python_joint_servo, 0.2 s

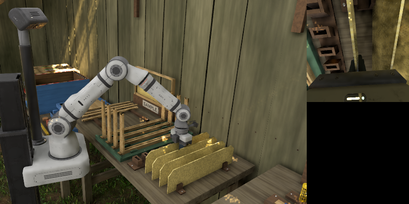R joints 22 39 91 0 51 -38, 607 -219 51, 0 0 -100, 28 -96 0, 2. Torso joints 400. Base. Camera 65 -1247 748, 33 88 -34, 94 -34 3
arm.servo_j([0.381, 0.673, 1.585, 0.004, 0.884, -0.666])
arm.gripper.move(0.002)
torso.move(0.400)
base.move(0.000, 0.000, 0.000)

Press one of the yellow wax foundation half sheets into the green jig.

arm.servo_j([0.379, 0.615, 1.561, 0.002, 0.961, -0.661])
arm.gripper.move(0.000)
